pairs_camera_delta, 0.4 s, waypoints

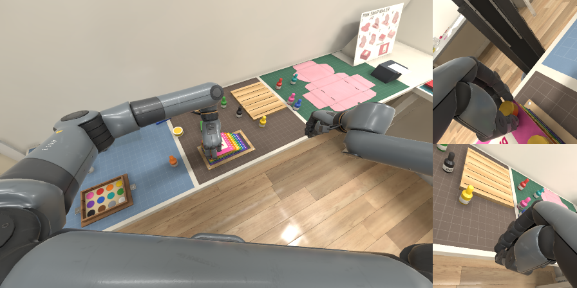R 353 -40 614, -1 55 83, -2 -83 55, 0, tips 16 41 123, 24 52 125, 6 50 124, -13 41 61. L -21 32 649, 7 60 80, -14 -78 60, 18, tips 18 -28 123, 25 -63 124, 6 -62 124, -14 -43 56. Base. Head 4 56. Camera 641, 0 -56 -83

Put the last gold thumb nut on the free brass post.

R: position x=+0 y=+0 z=+0 thumb thumb_x=+1 thumb_y=+4 thumb_z=-1 index index_x=+0 index_y=-2 index_z=-1 middle middle_x=+0 middle_y=+0 middle_z=-1 ring ring_x=+0 ring_y=+0 ring_z=-1 | L: position x=+0 y=-1 z=+0 rotation rx=+0.0 ry=+3.2 rz=+5.4 grip=+5 thumb thumb_x=+0 thumb_y=+3 thumb_z=-1 index index_x=+0 index_y=-2 index_z=+0 middle middle_x=+0 middle_y=-3 middle_z=+0 ring ring_x=+0 ring_y=+0 ring_z=+0
